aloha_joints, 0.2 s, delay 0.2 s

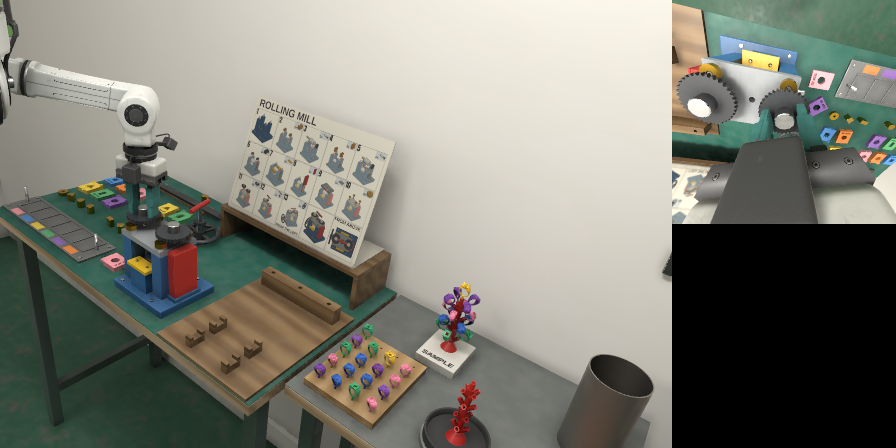R joints -84 82 103 115 -78 -81 117, 660 158 183, 0 0 -100, -49 87 0, 36. Torso joints 572. Base. Camera 179 -851 741, 66 59 -46, 71 -70 12
[-1.464, 1.439, 1.805, 2.015, -1.353, -1.419, 2.042, 0.38, 0.572, 0.000, 0.000, 0.000]

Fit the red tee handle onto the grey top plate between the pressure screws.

[-1.464, 1.422, 1.727, 2.006, -1.374, -1.494, 2.064, 0.38, 0.572, 0.000, 0.000, 0.000]
